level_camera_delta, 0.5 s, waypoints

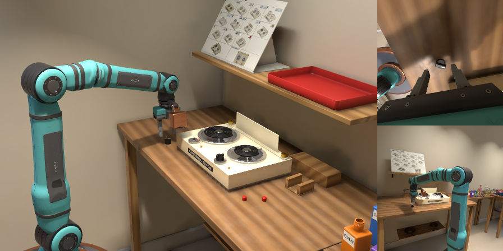R -97 773 1823, 0 100 0, 89 0 46, 53. Base. Camera 826, 0 38 93, 100 1 0

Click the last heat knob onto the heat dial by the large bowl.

R500537502 B500500500
